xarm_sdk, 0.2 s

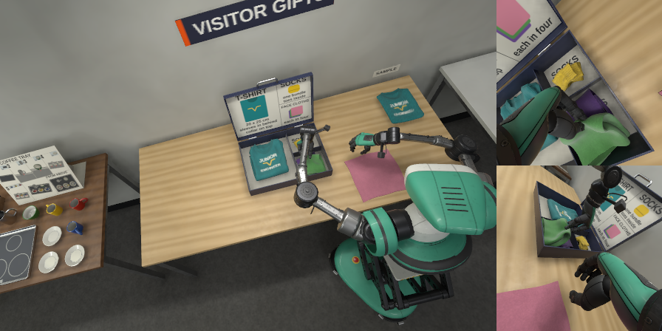R 505 75 939, 5 7 -100, 63 77 9, 29, tips 15 25 124, 21 68 125, 4 69 125, -12 69 121, -28 70 109. L 580 299 891, -52 -3 -85, -85 -3 52, 1, tips 7 -34 125, 21 -47 124, 4 -53 127, -13 -48 122, -28 -49 109. Base. Camera -147 583 2270, 48 4 -87, -21 -96 -16
right.set_servo_cartesian([505.1, 75.3, 939.1, 174.9, -0.3, 140.7])
right.set_gripper_position(253)
right.move_thumb(15.0, 25.0, 124.2)
right.move_index(21.0, 68.3, 125.2)
right.move_middle(3.7, 68.8, 125.1)
right.move_ring(-12.4, 68.6, 121.4)
right.move_little(-27.7, 70.3, 109.3)
left.set_servo_cartesian([580.5, 299.0, 891.5, 148.5, -0.3, -87.6])
left.set_gripper_position(9)
left.move_thumb(7.2, -33.9, 124.6)
left.move_index(20.7, -46.8, 124.4)
left.move_middle(4.2, -53.0, 126.5)
left.move_ring(-12.6, -47.7, 121.8)
left.move_little(-27.9, -48.5, 109.5)
base.move(0.0, 0.0, 0.0)

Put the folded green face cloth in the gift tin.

right.set_servo_cartesian([505.3, 75.2, 939.3, 174.9, -0.3, 140.7])
right.set_gripper_position(255)
right.move_thumb(14.9, 25.0, 124.1)
right.move_index(20.8, 68.8, 125.3)
right.move_middle(4.4, 69.6, 124.5)
right.move_ring(-12.5, 68.5, 121.4)
right.move_little(-27.7, 70.5, 109.3)
left.set_servo_cartesian([583.0, 299.1, 890.0, 148.4, -0.3, -87.7])
left.set_gripper_position(2)
left.move_thumb(18.8, -69.9, 108.9)
left.move_index(18.3, -30.0, 115.9)
left.move_middle(4.2, -42.1, 120.8)
left.move_ring(-12.5, -47.3, 121.6)
left.move_little(-27.8, -48.5, 109.5)
base.move(0.1, -0.1, 0.0)
